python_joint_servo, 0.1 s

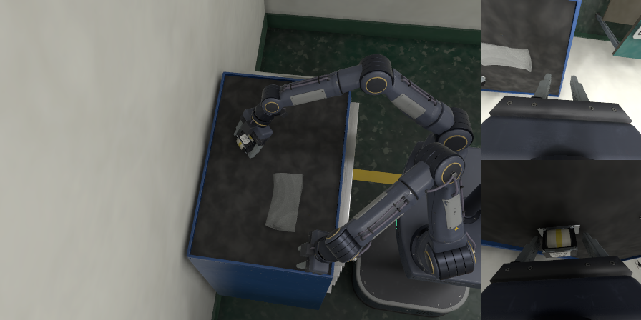R joints -5 53 0 58 0 46 -40, 709 -113 24, 40 34 -85, -65 76 1, 86. L joints 113 -52 71 106 55 62 -51, 475 266 132, 43 1 -90, -3 100 0, 39. Torso joints 518. Camera 471 589 1667, 14 -36 -92, -98 -16 -8
right.servo_j([-0.089, 0.917, -0.007, 1.014, 0.004, 0.799, -0.694])
right.gripper.move(0.086)
left.servo_j([1.965, -0.909, 1.238, 1.848, 0.956, 1.089, -0.892])
left.gripper.move(0.039)
torso.move(0.518)

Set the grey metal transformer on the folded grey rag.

right.servo_j([-0.088, 0.916, -0.007, 1.014, 0.004, 0.800, -0.695])
right.gripper.move(0.046)
